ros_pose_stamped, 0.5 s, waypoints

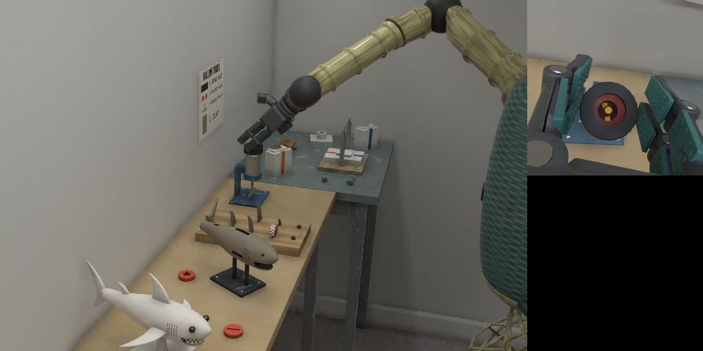R 879 -229 191, 70 -2 -72, -2 -100 1, 55. Camera 117 1463 808, 36 -86 -37, -92 -40 3
pose: {position: {x: 0.8793, y: -0.2295, z: 0.1906}, orientation: {x: 0.926, y: -0.006, z: 0.377, w: 0.006}}
gripper: {position: 0.0555}

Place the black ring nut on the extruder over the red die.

pose: {position: {x: 0.8794, y: -0.2301, z: 0.1902}, orientation: {x: 0.927, y: -0.006, z: 0.375, w: 0.006}}
gripper: {position: 0.0716}
